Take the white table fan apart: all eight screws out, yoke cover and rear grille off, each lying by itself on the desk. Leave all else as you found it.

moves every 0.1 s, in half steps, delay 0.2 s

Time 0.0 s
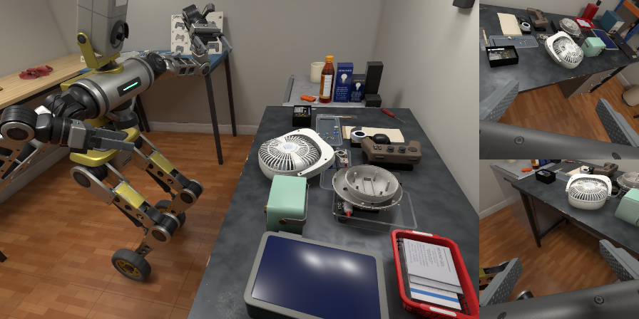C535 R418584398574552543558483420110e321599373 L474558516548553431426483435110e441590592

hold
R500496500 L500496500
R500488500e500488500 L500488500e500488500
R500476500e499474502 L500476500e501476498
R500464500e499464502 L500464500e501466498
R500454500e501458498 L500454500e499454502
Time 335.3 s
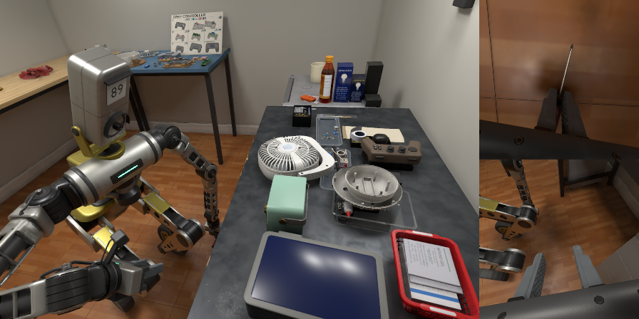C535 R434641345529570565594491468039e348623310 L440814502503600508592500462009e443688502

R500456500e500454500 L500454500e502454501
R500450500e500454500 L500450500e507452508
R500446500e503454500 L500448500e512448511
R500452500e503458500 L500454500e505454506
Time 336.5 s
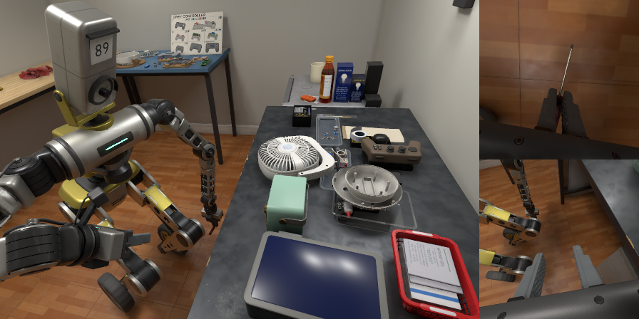C535 R434613345529570565594491468039e348596310 L440786502503600508592500462009e445661503

R500458500e500458500 L500458500e500458500
R500458500e500458500 L498458499e500458500
R500460500e500458500 L500460500e498460499
R500462500e500460500 L500462500e497460498
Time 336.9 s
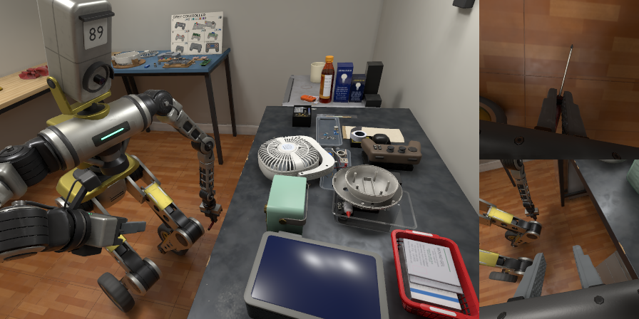C535 R434604345529570565594491468039e348587310 L440777502503600508592500462009e445652503

R500460500e500460500 L500460500e498460499
R500458500e500458500 L502456501e502456501
R500458500e500456500 L502458501e500458500
R500460500e500458500 L500460500e498460499
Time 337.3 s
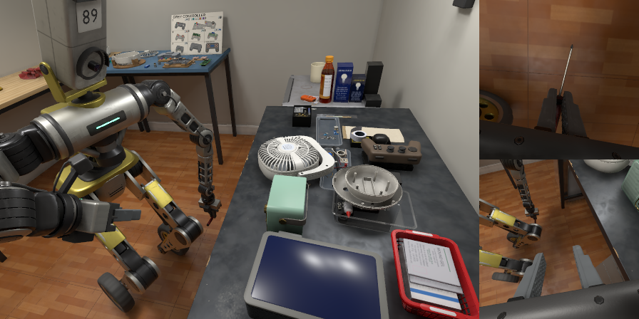C535 R434595345529570565594491468039e348578310 L440768502503600508592500462009e445643503

R500458500e500460500 L498458499e502458501
R500458500e500460500 L500458500e502458501
R500460500e500460500 L503460500e498460499
R500458500e500458500 L500460500e498458499
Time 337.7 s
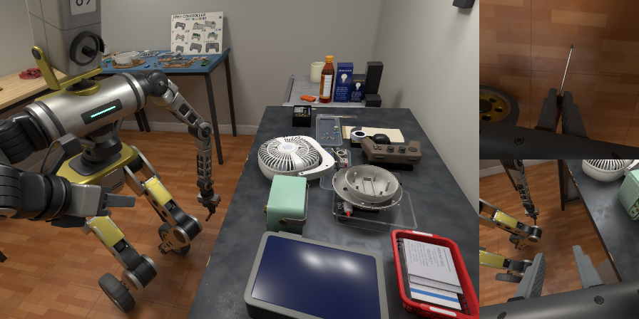C535 R434586345529570565594491468039e348569310 L440759502503600508592500462009e445634503

R500456500e500458500 L500456500e502458501
R500460500e500458500 L500460500e498458499
R500462500e500458500 L500460500e498460499
R500460500e500458500 L498460499e498460499
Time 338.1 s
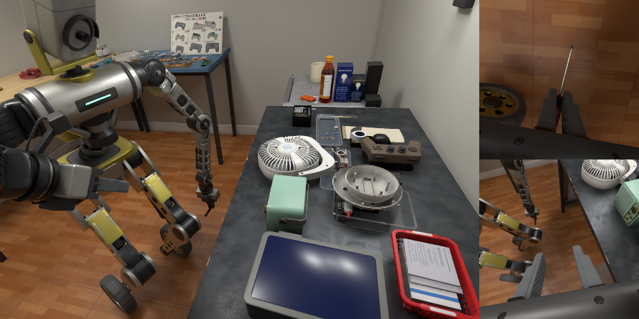C535 R434577345529570565594491468039e348560310 L440750502503600508592500462009e445625503

R500456500e500458500 L502456501e502456501
R500456500e500458500 L500456500e502456501
R500458500e500458500 L500458500e500458500
R500460500e500458500 L500460500e498460499
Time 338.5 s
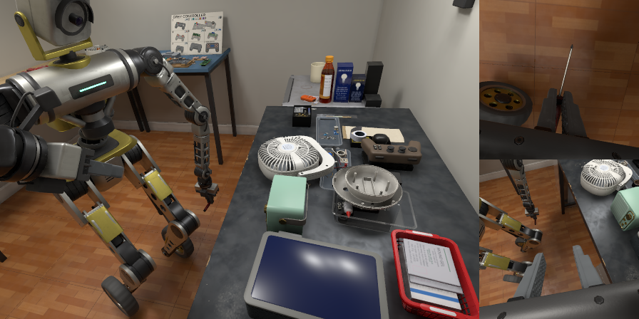C535 R434568345529570565594491468039e348551310 L440741502503600508592500462009e445616503

R500460500e500458500 L500460500e498460499
R500460500e500458500 L500458500e500458500
R500458500e500458500 L500458500e500458500
R500462500e500460500 L500462500e498462496
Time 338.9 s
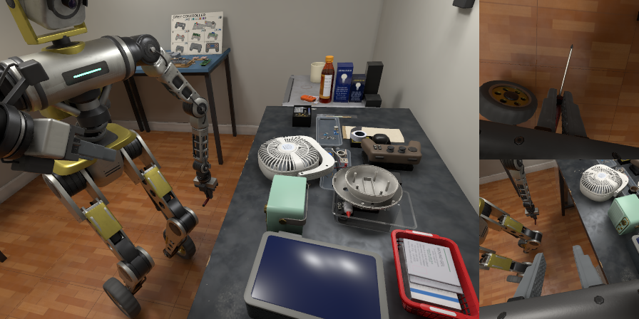C535 R434559345529570565594491468039e348542310 L440732502503600508592500462009e444607503

R500468500e497462500 L500468500e493466490
R500474500e497468500 L500474500e491472488
R500482500e500478500 L500480500e495480494
R500488500e500488500 L498488499e498488499
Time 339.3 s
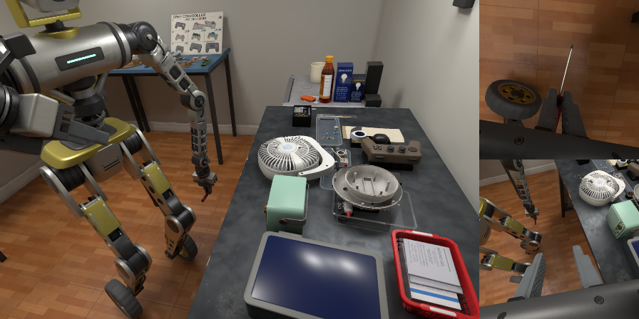C535 R434551345529570565594491468039e348533310 L440724502503600508592500462009e444599502

Le500496503
hold
hold
hold
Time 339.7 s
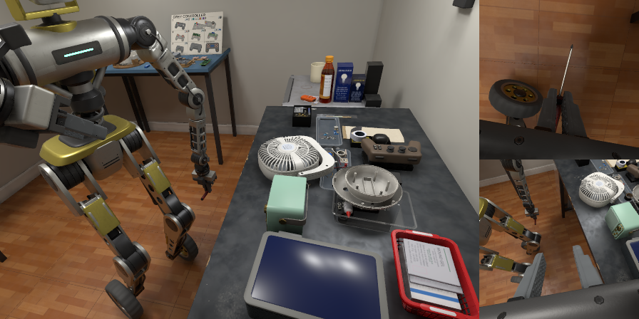C535 R434550345529570565594491468039e348530310 L440723502503600508592500462009e443596501

L508470486503502500500
L516438472507504498500
L519410462510504500500
L518396453510506500500e579434522
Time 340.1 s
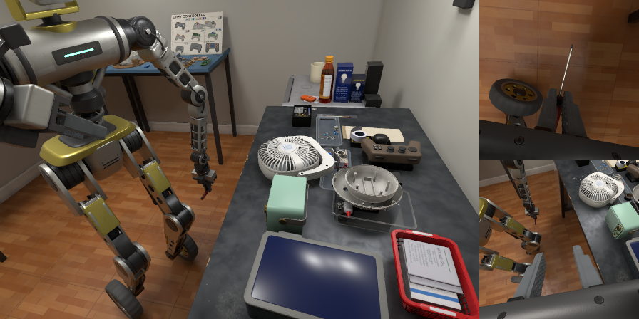C535 R434549345529570565594491468039e348530310 L441718500504599510592500461009e446594503

L519390449512506501500
L520390447512506501500
L520390445510506503500
L519392442508506503500
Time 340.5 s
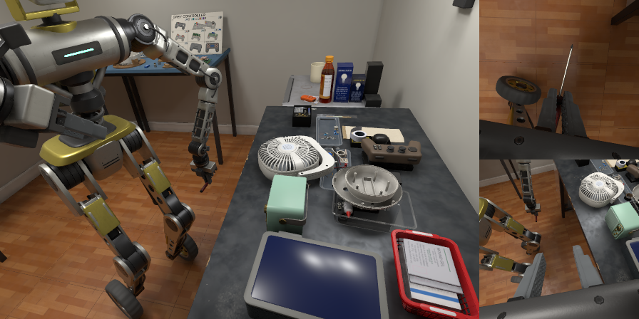C535 R434549345529570565594491468039e348530310 L445696490505598517590503457009e462580508

L519394439506506505500
L519394439506504505500
L518396436505504504500
L516396432502504504500
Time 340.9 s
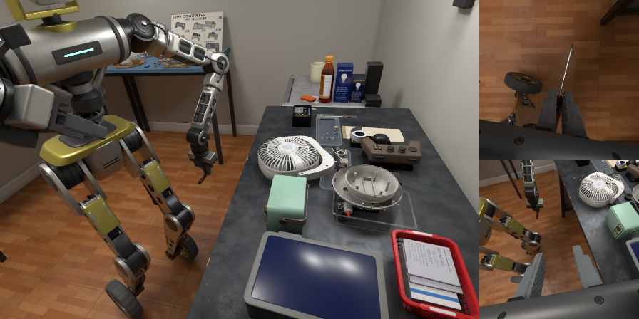C535 R434549345529570565594491468039e348530310 L449673477503597522588508454009e470569510

L515398431501504506500e529468482
L514400428500504507500
L514400425498502506500
L514402422498500506500
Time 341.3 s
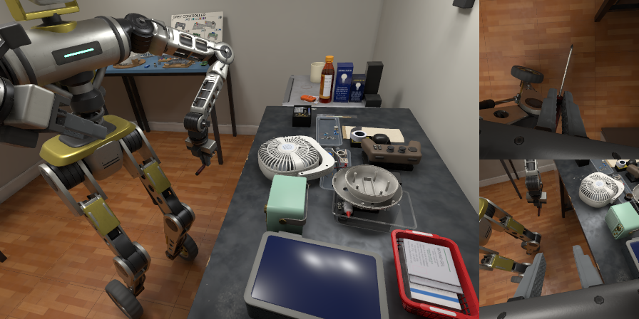C535 R434549345529570565594491468039e348530310 L453651463501597523587511452009e475562509

L513404420495500506500
L511406416492500507500
L511408413491500506500
L509410412489498504500
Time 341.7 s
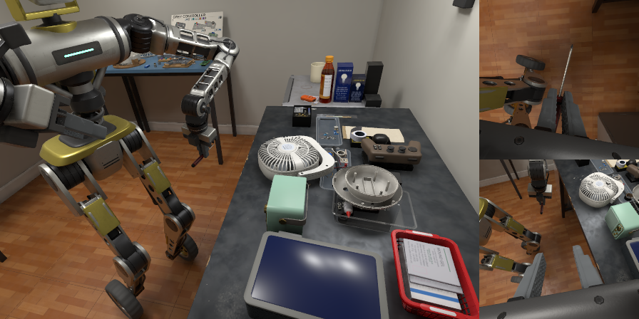C535 R434549345529570565594491468039e348530310 L456630447497598520586513451009e481557502

L509414409486496505500e524474443
L509416406484496505500
L507418402482496504500
R502500497 L505422398479496504500
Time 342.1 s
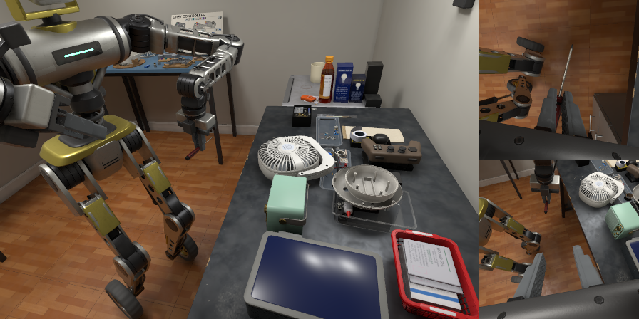C535 R434549345529570565594491468039e348530310 L458611427493599512586512451009e486552490

R518500486 L504426395475494503500
R534500475 L502428391473492502500
R545502471 L502432388470492503500
R547502468 L500436384466492505500
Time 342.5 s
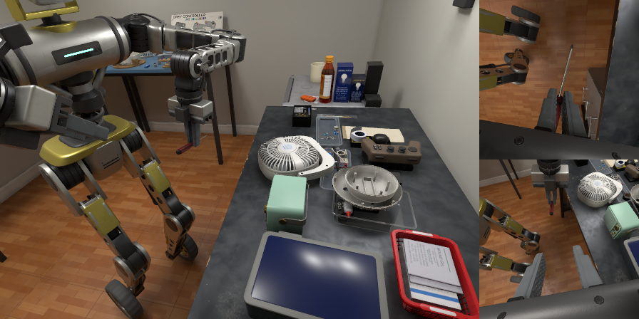C535 R436549343529570565594491468039e350530310 L458594405490599495588507453009e489548477

R544500468 L498440383462490504500
R539500472500498500500 L496444379459488504500e495492451
R525500484 L494448375456488505500
R509500494 L493452377455490506500
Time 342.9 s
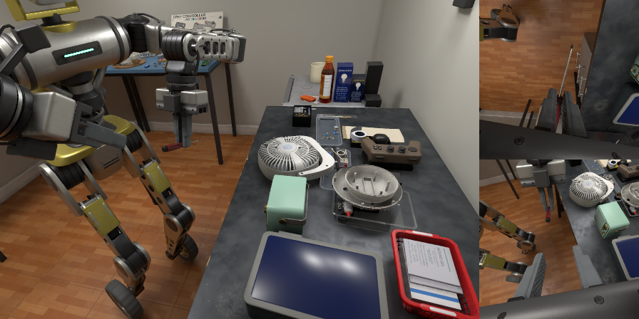C535 R446549336529570566594491468039e360530311 L458580380488595470591499458009e489546464

L492462391457490507500
L494472415465492506500
L498486453479494504500
L499496484
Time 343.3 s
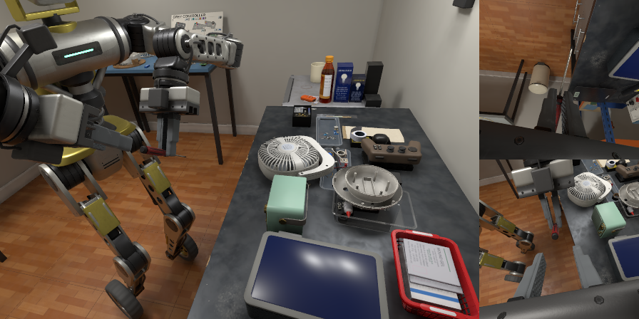C535 R448549334528570566595491469039e364530311 L456571356487581442594492467009e486547454

L500500500498500499500
hold
hold
L500500500 B502500505
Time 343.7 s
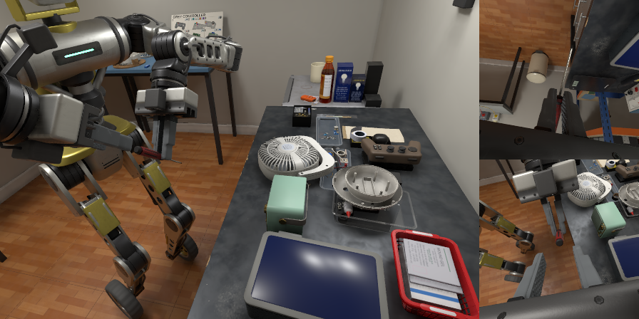C535 R448549334528570566595491469039e364530311 L456570352487577437595491469009e485548452

B504500515
B507500527
R503502502 B510500537
L502500501 B513501546
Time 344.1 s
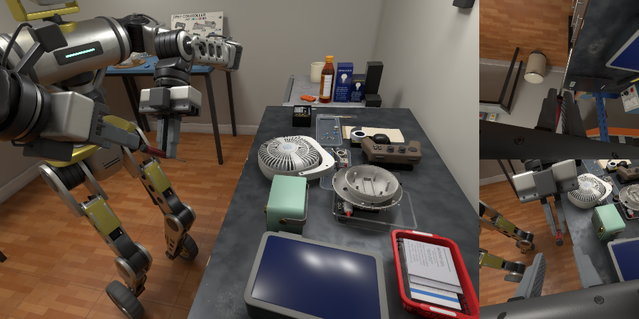C535 R450549335527570566595491470039e367530311 L458570353488577437595491471009e485548453

B515501555
R502500501 B517501563
L502500501 B519501569
B521501574
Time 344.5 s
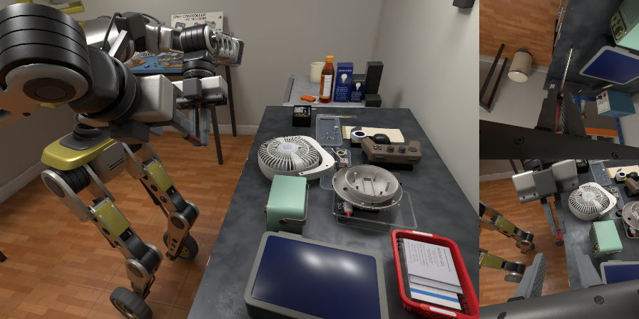C535 R471550346516570570599491486039e388530308 L475570364498577436599491486009e487548466

R502500501 B522501577
B522502579
L499500502 B522502580
B521502579
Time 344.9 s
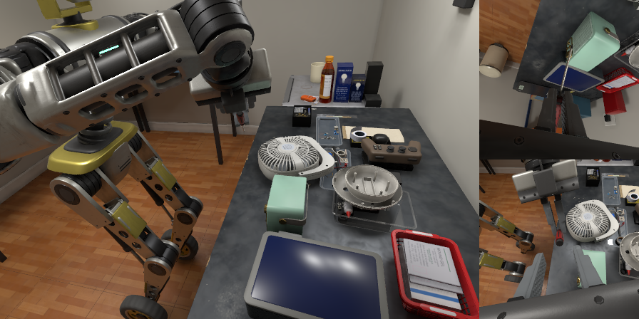C535 R497550365500570572599491508039e424530310 L497570384512577437599491508009e485548485

B521502577
B520501573
B518501567
B516501560
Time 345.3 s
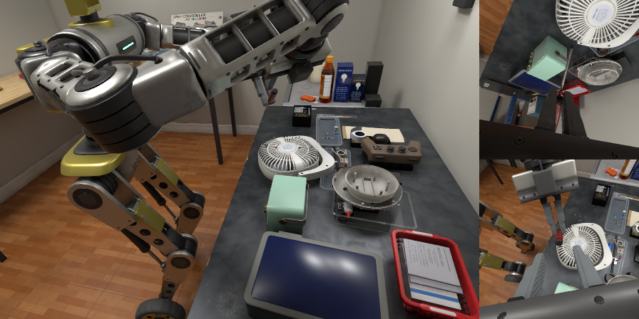C535 R518550392484570570595491531039e460530321 L514570411527577442595491531009e479548506

B514501552
B512500544
R500500497 L500500497 B510500534
B507500523
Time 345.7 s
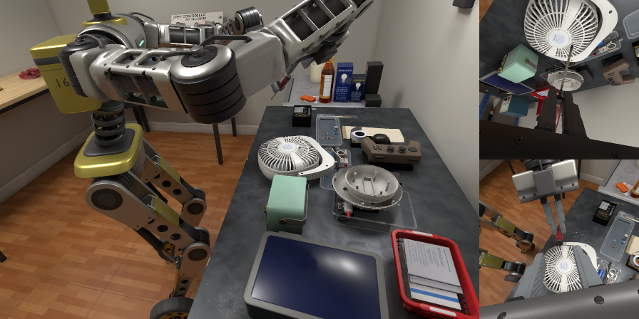C535 R530550414472570566588491547039e487530336 L522570432536577447588491547009e471548521

B503500512
R500498497 L500498497
L500498497
hold
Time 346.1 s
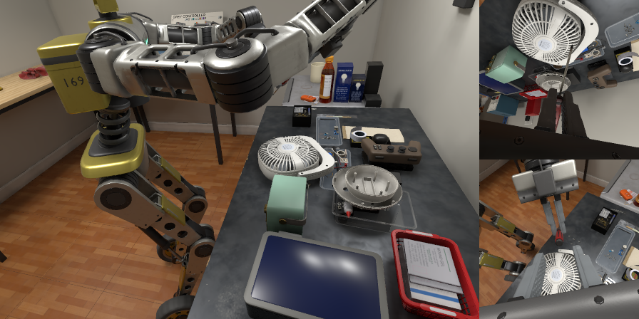C535 R533550422468570564585491552039e497530343 L525570439539577450585491552009e467548526

hold
hold
hold
R490522520
R480542540
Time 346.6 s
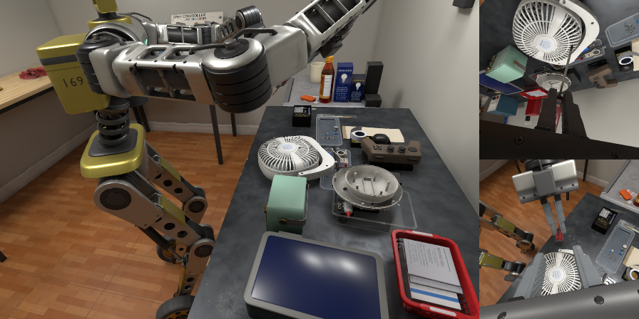C535 R533549421468570564585491552039e496530342 L524570439539577450585491552009e467548526

R477552547
R478550546
R480544543
R483536535
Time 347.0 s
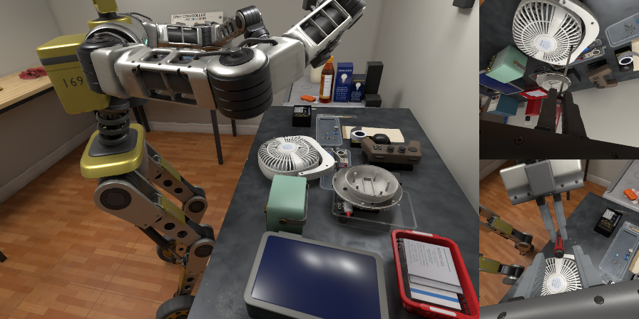C535 R529558429468570564585491552039e497533343 L525570439539577450585491552009e467548526

R490522520
hold
hold
R500500500500500500461
